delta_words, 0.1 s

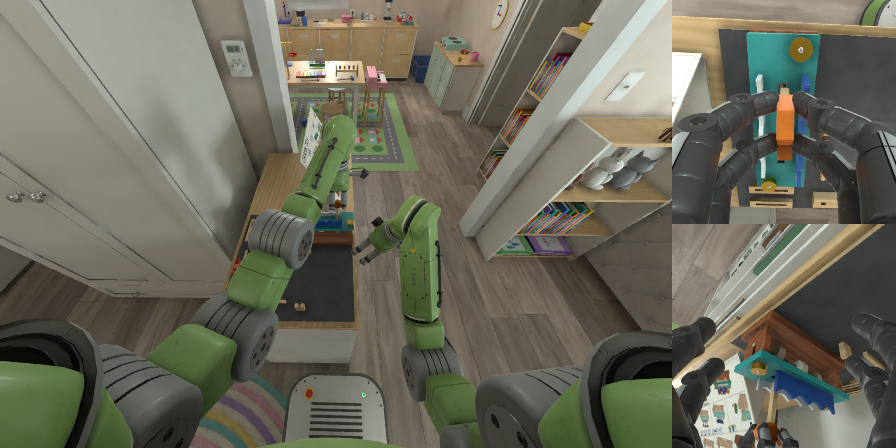R 105 584 382, -24 91 35, -71 8 -70, 100, tips 18 -58 147, 18 58 147, -18 58 147, -18 -58 147. L 1 550 524, -1 100 0, 1 0 -100, 5, tips 18 11 145, 18 -10 146, -18 -10 146, -18 12 145. Base. Camera 747, -1 78 62, 100 1 0

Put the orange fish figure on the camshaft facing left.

R right 0 open 1t500500500i500501500m500500500r500500500 L right 1 down 1 away 2 tipright 1 close 5t500472483i500539472m500538473r500461474 B500500500
